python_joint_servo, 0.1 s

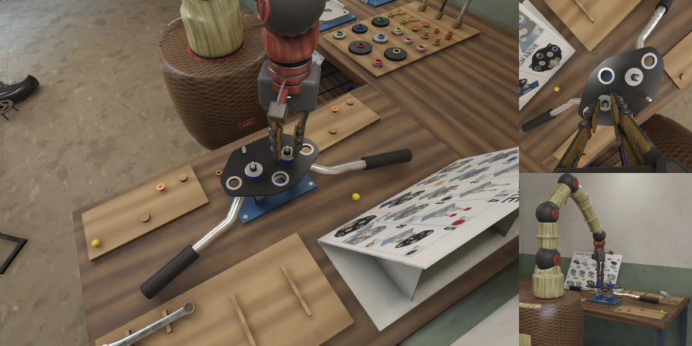R joints 2 0 34 105 0 40 -143, 492 -16 994, 0 -1 -100, -62 -79 1, 22. Torso joints 245. Camera 807 -197 1422, -54 20 -82, 43 90 -7
arm.servo_j([0.032, 0.000, 0.596, 1.841, -0.008, 0.704, -2.502])
arm.gripper.move(0.022)
torso.move(0.245)

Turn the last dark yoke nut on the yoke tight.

arm.servo_j([0.032, 0.002, 0.598, 1.841, -0.011, 0.702, -2.548])
